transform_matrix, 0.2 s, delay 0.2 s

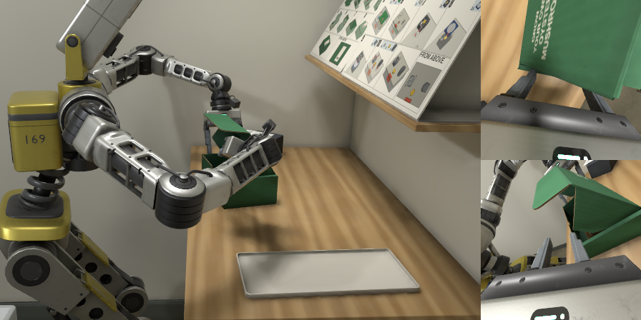R 398 -108 942, -11 94 -33, 89 -6 -46, 36. L 467 163 875, 0 -35 -94, -100 -1 0, 90. Base. Camera 8 -1334 1356, 31 90 -31, 95 -31 3
right matrix: 0.447 0.888 -0.105 0.398 0.344 -0.062 0.937 -0.108 0.826 -0.455 -0.333 0.942; gripper: 0.036
left matrix: 0.011 -1.000 0.004 0.467 -0.935 -0.011 -0.354 0.163 0.354 0.000 -0.935 0.875; gripper: 0.090
base: 0.000 0.000 0.000

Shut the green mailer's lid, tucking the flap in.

right matrix: 0.288 0.957 -0.028 0.393 0.680 -0.184 0.710 -0.107 0.674 -0.224 -0.704 0.996; gripper: 0.058
left matrix: 0.011 -1.000 0.003 0.467 -0.940 -0.012 -0.342 0.164 0.342 0.001 -0.940 0.866
